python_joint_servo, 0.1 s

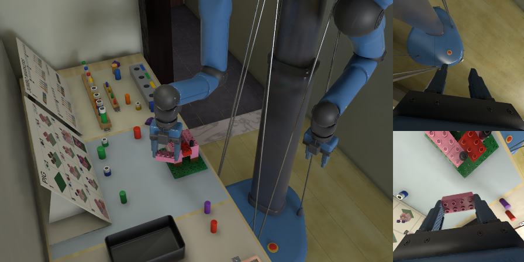R joints -7 -10 124 0 -110 -20, 377 -183 135, 8 0 -100, -44 90 -3, 62. L joints -1 -56 141 0 -97 -4, 73 217 108, -19 1 -98, 9 100 -1, 46. Torso joints 720. Base. Camera 1059 440 1056, -60 -44 -67, -59 81 0
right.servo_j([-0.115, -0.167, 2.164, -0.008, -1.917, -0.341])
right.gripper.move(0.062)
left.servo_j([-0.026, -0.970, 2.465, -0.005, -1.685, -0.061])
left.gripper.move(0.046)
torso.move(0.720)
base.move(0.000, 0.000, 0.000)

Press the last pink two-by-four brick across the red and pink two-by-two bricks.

right.servo_j([-0.104, -0.240, 2.270, -0.002, -1.946, -0.497])
right.gripper.move(0.052)
left.servo_j([-0.026, -0.971, 2.465, -0.006, -1.684, -0.061])
